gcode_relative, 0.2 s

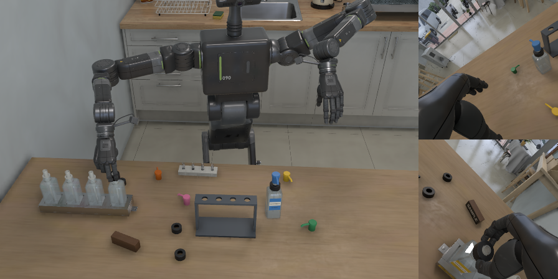R 507 -492 1039, -1 -1 -100, 100 2 -1, 30, tips 16 21 125, 25 66 126, 6 66 126, -10 43 56, -22 42 51. L 407 275 1187, 0 0 -100, -100 0 0, 96, tips 15 12 123, 21 -106 124, 4 -106 125, -13 -107 122, -28 -104 102. Base. Camera 1713 -220 2014, -82 5 -57, 7 100 -2

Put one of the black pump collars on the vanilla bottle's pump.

T1 G91 G1 X0.0 Y1.1 Z-1.2 A0.4 B0.2 C18.0 S14.6
T1 M100 (thumb) 0.3 1.0 -1.0
T1 M100 (index) 0.0 -1.0 -1.0
